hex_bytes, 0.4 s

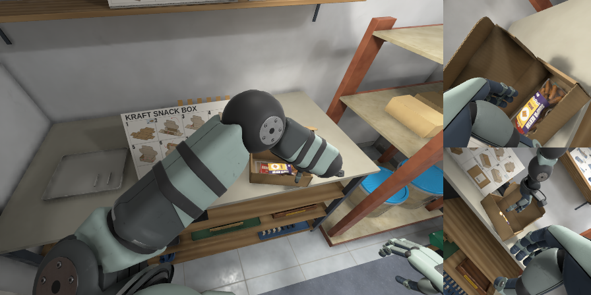R 370 481 94, -7 97 24, -26 -25 93, 37, tips 13 14 104, 18 64 105, 4 64 105, -10 64 102. L 256 544 404, 4 100 3, -11 4 -99, 81, tips 12 8 104, 17 -87 105, 3 -87 105, -10 -87 103. Base. Head 33 47. Camera 681, 0 73 68, 100 0 0

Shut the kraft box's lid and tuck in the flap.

80B7FE7FA8008008008988008008008008008008008008008008008006916C33FEA85B8F8BC3B98027BB7F57FF84B7F6801869800801895800800800800800800
